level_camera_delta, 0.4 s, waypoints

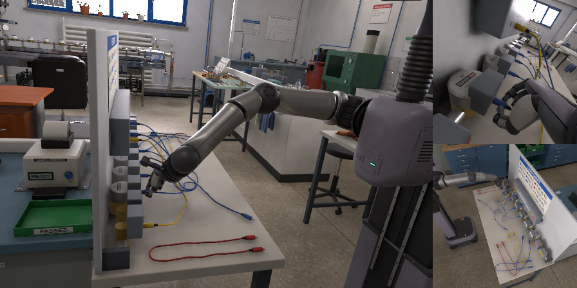R -157 438 777, -46 88 -9, -18 0 98, 4, tips 14 26 91, 15 49 93, 5 38 53, -8 36 47. Base. Camera 1352, 3 32 95, 99 -10 0

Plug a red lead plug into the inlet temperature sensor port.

R533464509500515500509t500494499i499508499m500498508r500498507 B500500500
